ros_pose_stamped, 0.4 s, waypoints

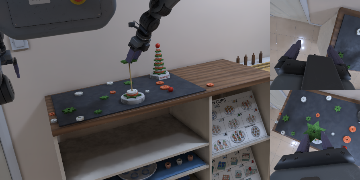R 352 -343 226, 49 29 -82, 51 -86 0, 40. L 512 227 210, 29 0 -96, 0 -100 0, 94. Base. Camera -824 73 513, 89 -31 -34, -36 -93 -10
right_pose: {position: {x: 0.3521, y: -0.3432, z: 0.2256}, orientation: {x: -0.921, y: -0.250, z: -0.289, w: 0.078}}
right_gripper: {position: 0.0399}
left_pose: {position: {x: 0.5115, y: 0.2270, z: 0.2101}, orientation: {x: 0.989, y: 0.001, z: 0.149, w: 0.001}}
left_gripper: {position: 0.0940}
base: {forward: 0.0000, left: 0.0000, turn_left: 0.000}

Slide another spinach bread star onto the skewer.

right_pose: {position: {x: 0.3513, y: -0.3436, z: 0.1361}, orientation: {x: -0.921, y: -0.250, z: -0.289, w: 0.078}}
right_gripper: {position: 0.0358}
left_pose: {position: {x: 0.5115, y: 0.2271, z: 0.2101}, orientation: {x: 0.989, y: 0.001, z: 0.149, w: 0.001}}
base: {forward: -0.0001, left: -0.0002, turn_left: 0.000}
